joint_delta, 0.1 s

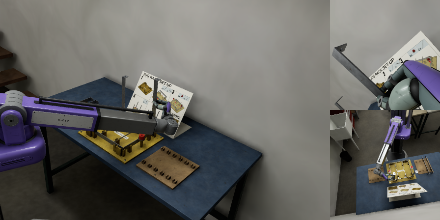R joints 11 76 263 95 -87 -19, 787 85 233, -37 93 0, 93 36 11, 0, tips 15 40 122, 21 54 121, 4 53 123, -12 52 119, -27 75 108. Torso joints 698. Base. Camera -5 -1280 1105, 46 73 -50, 87 -49 9

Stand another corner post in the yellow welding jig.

R499496501501506500500t501512495i500494498m500496498r500500500l500500500 B500500500
